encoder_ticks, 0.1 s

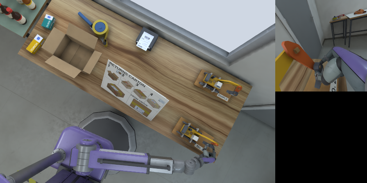R joints 73 87 110 33 -38 28, 373 -686 95, 79 -5 -62, -14 -99 -9, 9, tips 15 26 121, 15 66 123, 7 33 70, -8 28 64, -17 31 57. Torso joints 525. Base. Camera 387 -167 1416, 10 4 -99, 40 -92 1
2879,3041,110,2429,1618,2368,9,15,26,121,15,66,123,7,33,70,-8,28,64,-17,31,57,525,0,0,2048

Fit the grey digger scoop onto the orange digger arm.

2875,3041,112,2425,1621,2374,0,16,39,117,17,52,120,7,32,71,-9,28,62,-16,31,58,525,0,0,2048
